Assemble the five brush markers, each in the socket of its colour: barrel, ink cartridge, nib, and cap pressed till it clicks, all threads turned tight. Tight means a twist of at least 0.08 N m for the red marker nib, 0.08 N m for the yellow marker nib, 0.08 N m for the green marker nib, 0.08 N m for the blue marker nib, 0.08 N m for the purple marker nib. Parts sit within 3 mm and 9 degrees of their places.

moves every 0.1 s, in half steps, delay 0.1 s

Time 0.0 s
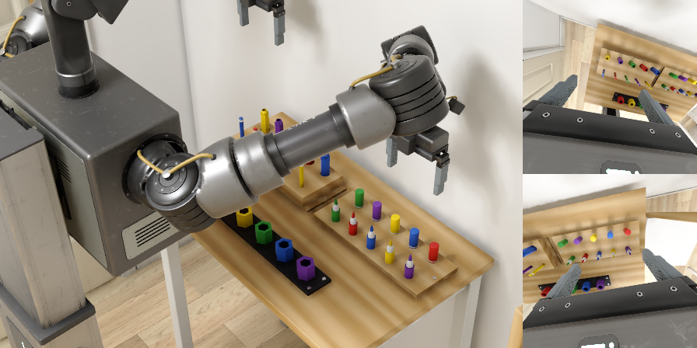C540 R568781581500600500566500425110e553692524 L492753678500600500567500425110e430674669

hold
B498500495
B494500482
R500498497 B488500465
R500498493 L501496491 B483501450
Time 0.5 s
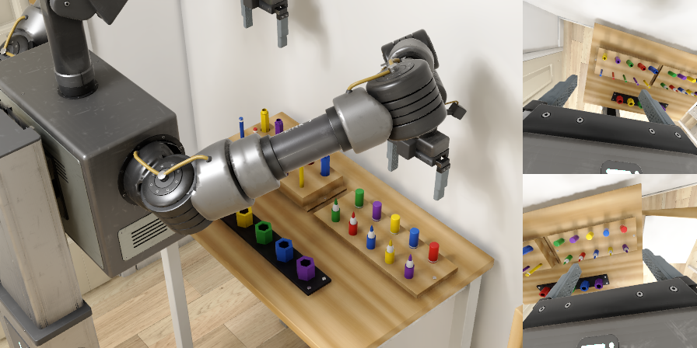C540 R568781575500600499564499423110e552692521 L495754675500600499564500423110e431674668

R499498490 B479501439
B477501434
B477501437
R498498504 B479501441
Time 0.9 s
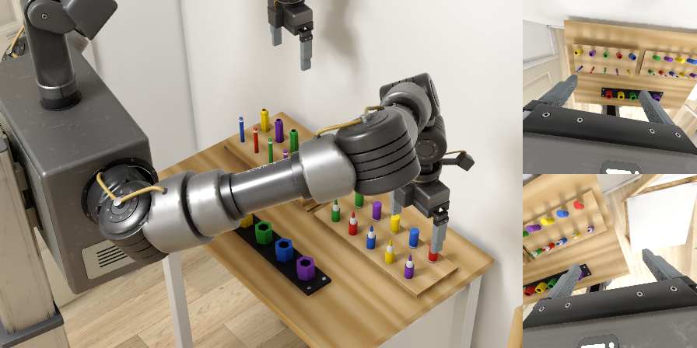C540 R563781538500600500548500412110e539692491 L510753650500600500549500413110e445674657

B483501453
B488500467
R501502504 B494500485
R502502509 L500504508
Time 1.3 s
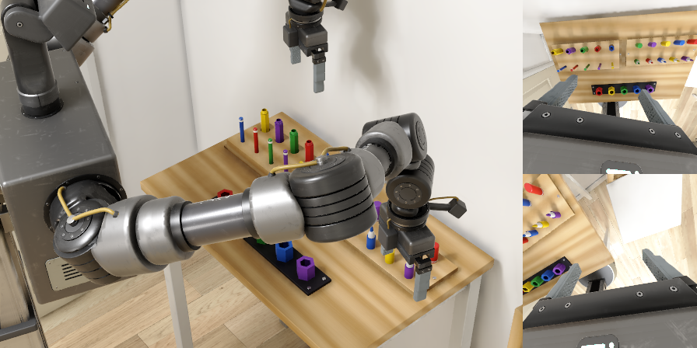C540 R555781514500600500537500407110e522692467 L517753632500600500537500407110e455674645

hold
L501502504
hold
hold
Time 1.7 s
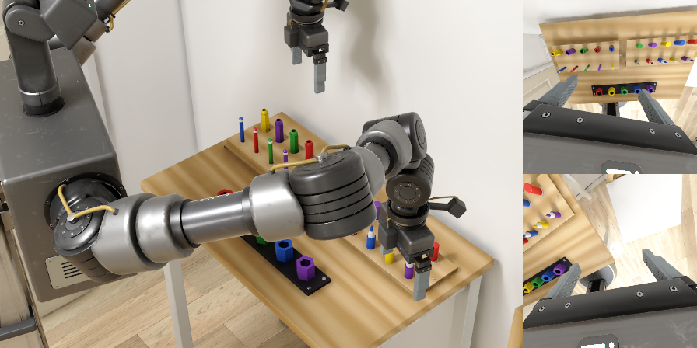C540 R555781516500600500537500407110e522692467 L517754633500600500537500407110e455674645

L499498498
hold
hold
hold
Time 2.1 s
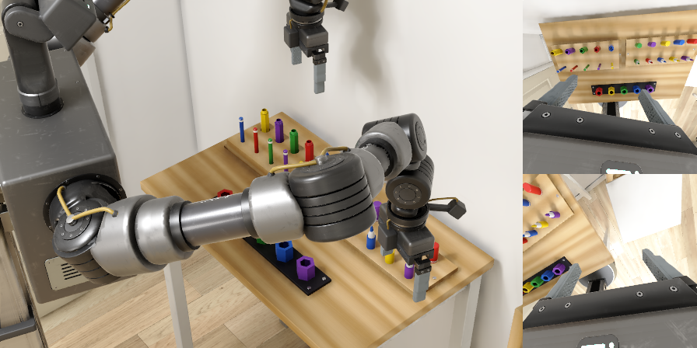C540 R555781515500600500537500407110e522692467 L517753633500600500537500407110e455674645

hold
L496498505500504500460
L494500515500508500460
L484500535500518500460
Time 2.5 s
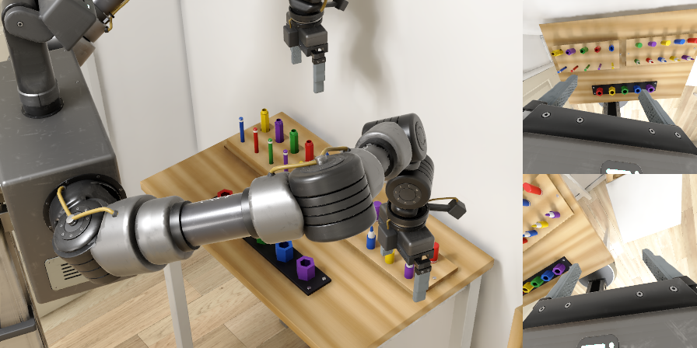C540 R555781515500600500537500407110e522692467 L516753633500600500535500406109e455674645

L475502553500530500460
L470512564500536500460
L469528566500538500461
L472556565500538500500
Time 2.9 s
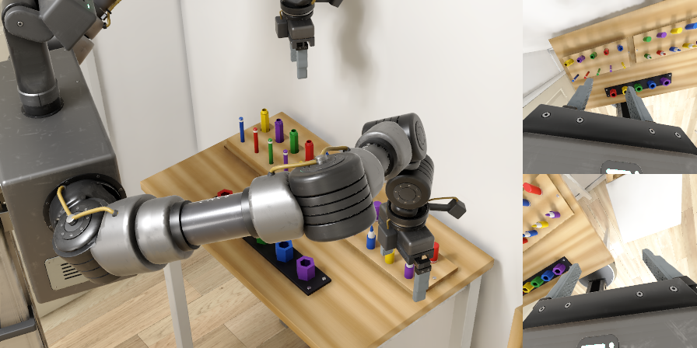C540 R555781515500600500537500407110e522692467 L511755644500600500515500401052e450673652

L472582563500536500500e483546562
L473598561500534500500e486564567
L473602561500534500500e488574565
L473600559500534500500e487578561
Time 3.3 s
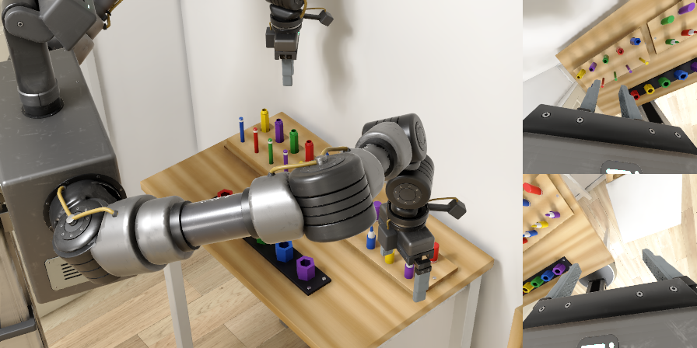C540 R555781515500600500537500407110e522692467 L506772657500600500489500401034e447682664

L474600555501532498500e487578554
L478602548501528498500e490580545
L481606538500524500500e495578534
L490590522500514500500e500572523
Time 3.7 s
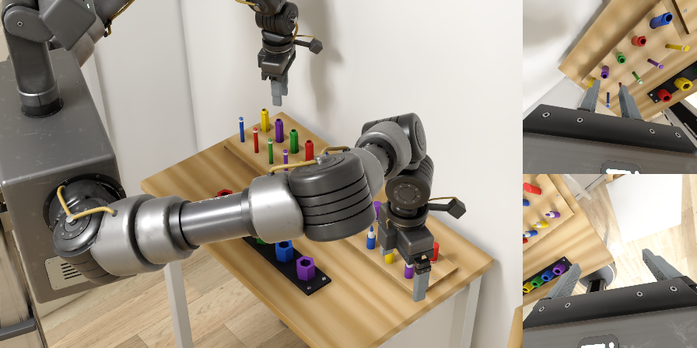C540 R555781515500600500537500407110e522692467 L501793668500600499468499405034e444698675

L495572509e504560514
L499540502e502534507
Le501514502
L498500499
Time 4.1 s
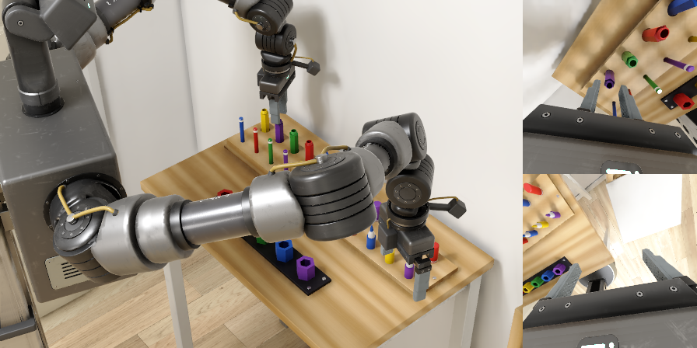C540 R555781515500600500537500407110e522692467 L500806670500600499464499407034e445710678

hold
L500500500
hold
hold
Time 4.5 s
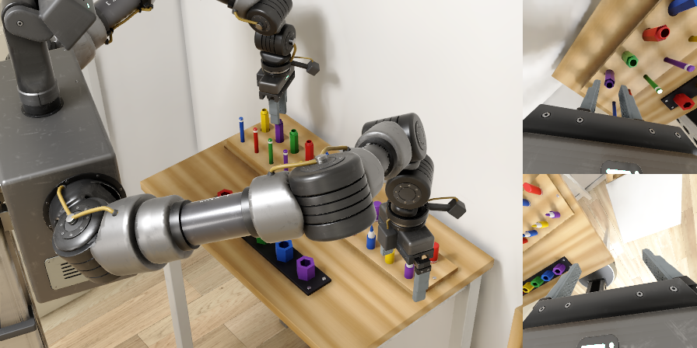C540 R555781515500600500537500407110e522692467 L500806670500600500464500407034e444711678

hold
L498508499
L500518500
L499536502
L499548502
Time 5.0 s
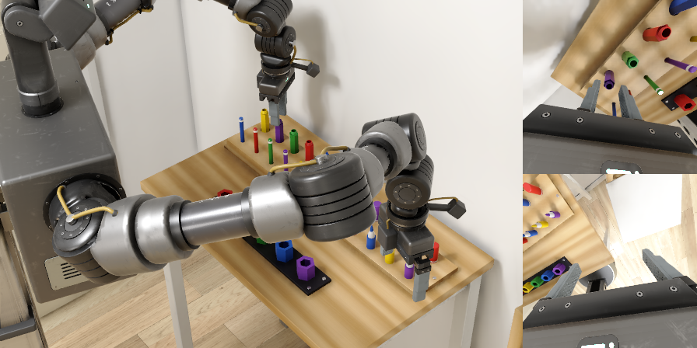C540 R555781515500600500537500407110e522692467 L500807670500600500464500407034e445712678

L500544500
L500528500
L500512500
hold
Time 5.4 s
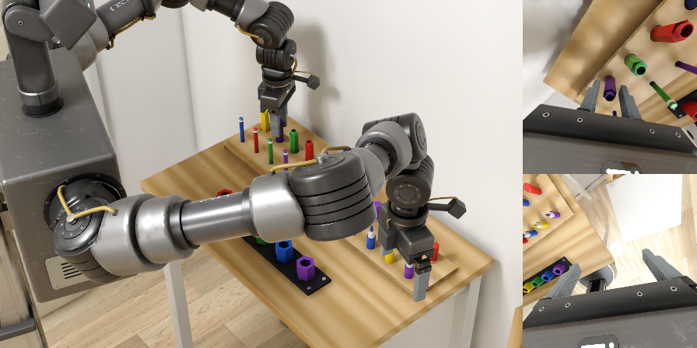C540 R555781515500600500537500407110e522692467 L500816670500600499464499407034e446717678

hold
L500498500500500500478
hold
hold
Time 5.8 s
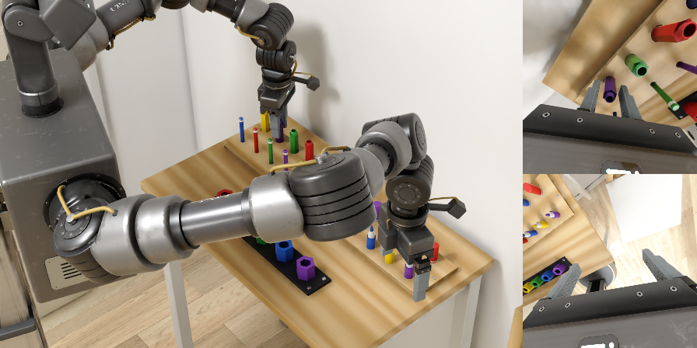C540 R555781515500600500537500407110e522692467 L500816670500600499464499407029e446718678

L500500500
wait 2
L500498500500500500493
L500490500500500500504
L500474500
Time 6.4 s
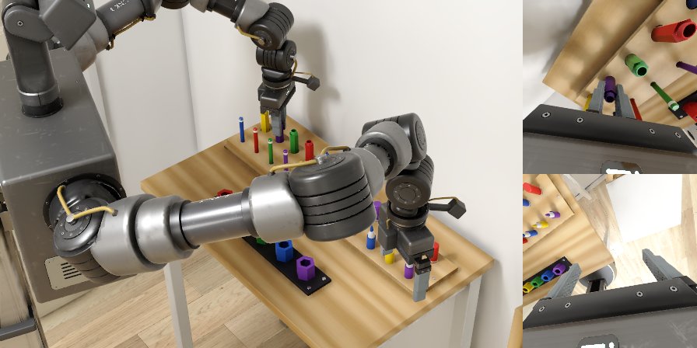C540 R555781515500600500537500407110e522692467 L500816670500600499464499407019e446718678

L501442498
L500412494e488440499
L502396478e492432492
L505398454e499434483
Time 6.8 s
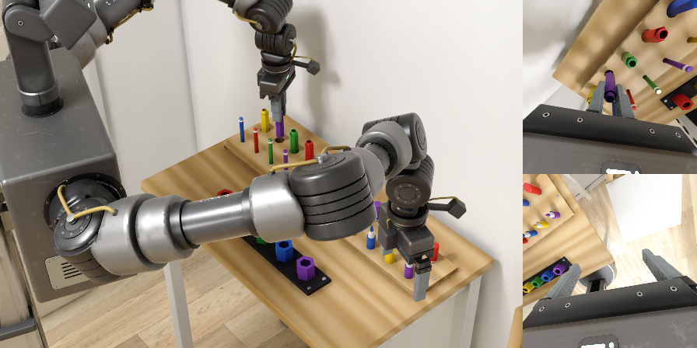C540 R555781515500600500537500407110e522692467 L500803669500600500464500407019e444711679

L509422424e514450473
L511448399e529466464
L515478388e540484459
L516492384500500500500e546494455
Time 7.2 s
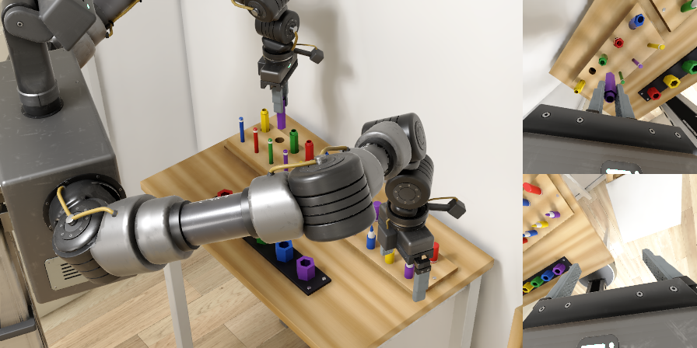C540 R555781515500600500537500407110e522692467 L502788653500600500464500407019e446700674

L515500386e549500449
L514500383e549496443
L514500383e548482432
L514500383e548482426
